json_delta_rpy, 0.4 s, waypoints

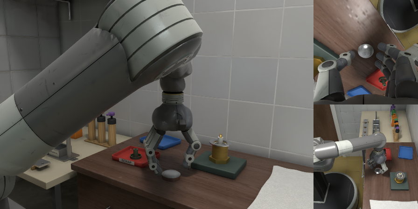R 529 -104 46, 0 0 -100, -70 71 0, 62, tips 0 -44 176, 30 42 178, 0 42 178, -30 42 178. Base. Camera -94 -497 369, 80 57 -20, 58 -81 1

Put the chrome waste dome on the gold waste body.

{"arm": {"position": {"x": -0.2, "y": 0.4, "z": -25.6}, "rotation": {"roll": 0.1, "pitch": -0.1, "yaw": 0.0}, "grip": 0.40, "thumb": {"thumb_x": 0.0, "thumb_y": 0.6, "thumb_z": 0.0}, "index": {"index_x": 0.0, "index_y": -0.5, "index_z": 0.0}, "middle": {"middle_x": 0.0, "middle_y": -0.5, "middle_z": 0.0}, "ring": {"ring_x": 0.0, "ring_y": -0.5, "ring_z": 0.0}}, "base": {"forward": 0.4, "left": 0.0, "turn_left": 0.0}}
